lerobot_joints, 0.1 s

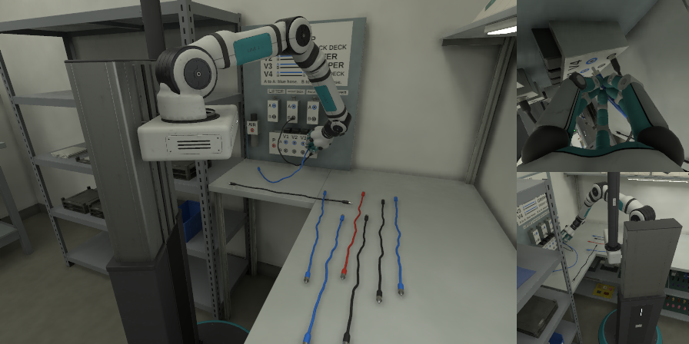R joints -37 69 73 75 53 102, 483 567 142, -30 74 -61, -61 -64 -47, 10, tips 0 -13 146, 12 -4 147, 8 10 147, -8 10 147, -12 -4 147. Torso joints 895. Base. Camera 224 -713 530, 1 93 -37, 100 -2 -2
{"j1.pos": -37.4, "j2.pos": 69.4, "j3.pos": 72.5, "j4.pos": 74.8, "j5.pos": 52.7, "j6.pos": 102.0, "grip.pos": 7, "thumb_x.pos": 0.0, "thumb_y.pos": -13.1, "thumb_z.pos": 146.4, "index_x.pos": 12.1, "index_y.pos": -3.8, "index_z.pos": 146.9, "middle_x.pos": 7.8, "middle_y.pos": 10.5, "middle_z.pos": 146.7, "ring_x.pos": -8.2, "ring_y.pos": 10.5, "ring_z.pos": 146.6, "little_x.pos": -12.2, "little_y.pos": -4.0, "little_z.pos": 146.8, "t1.pos": 895.3, "forward.pos": 0.0, "left.pos": 0.0, "turn_left.pos": 0.0}

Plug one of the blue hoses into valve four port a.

{"j1.pos": -37.4, "j2.pos": 69.3, "j3.pos": 72.6, "j4.pos": 74.8, "j5.pos": 52.7, "j6.pos": 102.0, "grip.pos": 0, "thumb_x.pos": 0.0, "thumb_y.pos": -12.3, "thumb_z.pos": 146.4, "index_x.pos": 12.3, "index_y.pos": -3.6, "index_z.pos": 147.0, "middle_x.pos": -5.0, "middle_y.pos": 7.4, "middle_z.pos": 140.7, "ring_x.pos": 2.0, "ring_y.pos": 7.4, "ring_z.pos": 141.8, "little_x.pos": -11.9, "little_y.pos": -4.3, "little_z.pos": 146.9, "t1.pos": 895.3, "forward.pos": 0.0, "left.pos": -0.1, "turn_left.pos": 0.0}
